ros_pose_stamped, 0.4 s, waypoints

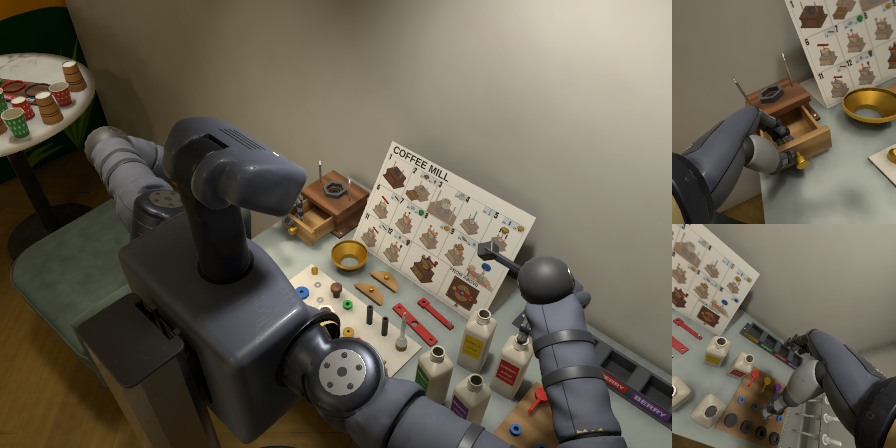R 440 -329 1140, 0 0 -100, 100 0 0, 96, tips 15 -12 123, 21 106 124, 4 106 125, -13 107 122, -28 104 102. L 496 387 865, 16 -35 -92, -98 6 -19, 8, tips 16 -34 124, 24 -58 126, 7 -56 125, -10 -43 56, -22 -42 51. Base. Camera -221 -497 1939, 51 51 -70, 70 -71 -1
right_pose: {position: {x: 0.4402, y: -0.3288, z: 1.1400}, orientation: {x: -0.707, y: -0.707, z: 0.000, w: 0.000}}
right_gripper: {position: 0.0960}
right_thumb: {thumb_x: 0.0149, thumb_y: -0.0120, thumb_z: 0.1231}
right_index: {index_x: 0.0211, index_y: 0.1056, index_z: 0.1242}
right_middle: {middle_x: 0.0039, middle_y: 0.1063, middle_z: 0.1253}
right_ring: {ring_x: -0.0125, ring_y: 0.1067, ring_z: 0.1216}
right_little: {little_x: -0.0281, little_y: 0.1044, little_z: 0.1022}
left_pose: {position: {x: 0.4955, y: 0.3871, z: 0.8651}, orientation: {x: 0.661, y: -0.724, z: 0.186, w: 0.060}}
left_gripper: {position: 0.0078}
left_thumb: {thumb_x: 0.0155, thumb_y: -0.0342, thumb_z: 0.1241}
left_index: {index_x: 0.0240, index_y: -0.0579, index_z: 0.1257}
left_middle: {middle_x: 0.0066, middle_y: -0.0561, middle_z: 0.1253}
left_ring: {ring_x: -0.0098, ring_y: -0.0430, ring_z: 0.0560}
left_little: {little_x: -0.0216, little_y: -0.0418, little_z: 0.0513}
base: {forward: 0.0000, left: 0.0000, turn_left: 0.000}

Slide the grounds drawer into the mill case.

right_pose: {position: {x: 0.4399, y: -0.3282, z: 1.1402}, orientation: {x: -0.707, y: -0.707, z: 0.000, w: 0.001}}
left_pose: {position: {x: 0.4984, y: 0.3871, z: 0.8651}, orientation: {x: 0.659, y: -0.725, z: 0.189, w: 0.061}}
left_gripper: {position: 0.0000}
left_thumb: {thumb_x: 0.0154, thumb_y: -0.0431, thumb_z: 0.1213}
left_index: {index_x: 0.0222, index_y: -0.0505, index_z: 0.1235}
left_middle: {middle_x: 0.0060, middle_y: -0.0510, middle_z: 0.1225}
left_ring: {ring_x: -0.0099, ring_y: -0.0431, ring_z: 0.0555}
left_little: {little_x: -0.0213, little_y: -0.0408, little_z: 0.0515}
base: {forward: 0.0000, left: 0.0000, turn_left: -0.001}
